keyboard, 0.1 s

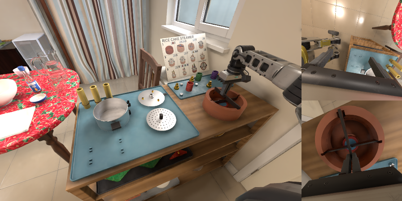R 394 386 521, 0 100 0, -97 0 -24, 5. L -332 205 98, 0 100 0, -33 0 95, 110. Base. Head -22 40. Camera 478, 0 65 76, 100 0 0

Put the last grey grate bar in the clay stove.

R> f2 x5
